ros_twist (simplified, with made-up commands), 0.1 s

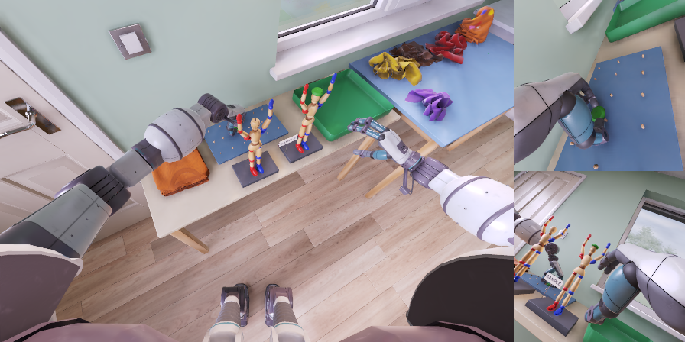R 581 -360 892, 56 65 -51, 34 39 86, 100, tips 22 -2 153, 34 118 154, 9 118 154. L 765 97 731, 0 0 -100, -90 44 0, 15, tips 25 -33 133, 26 -82 135, 8 -55 81. Base. Camera 110 0 1517, 47 0 -88, 1 -100 0

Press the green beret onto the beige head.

right_twist: {linear: {x: 0.000, y: 0.000, z: 0.000}, angular: {x: 0.00, y: 0.00, z: 0.00}}
right_gripper: {position: 0.099}
right_thumb: {thumb_x: 0.000, thumb_y: 0.000, thumb_z: 0.000}
right_index: {index_x: 0.000, index_y: 0.000, index_z: 0.000}
right_middle: {middle_x: 0.000, middle_y: 0.000, middle_z: 0.000}
left_twist: {linear: {x: 0.004, y: 0.000, z: 0.026}, angular: {x: 0.00, y: 0.00, z: 0.00}}
left_gripper: {position: 0.011}
left_thumb: {thumb_x: 0.000, thumb_y: 0.000, thumb_z: 0.000}
left_index: {index_x: 0.000, index_y: 0.000, index_z: 0.000}
left_middle: {middle_x: 0.000, middle_y: 0.000, middle_z: 0.000}
cmd_vel: {linear: {x: 0.000, y: 0.000}, angular: {z: 0.00}}
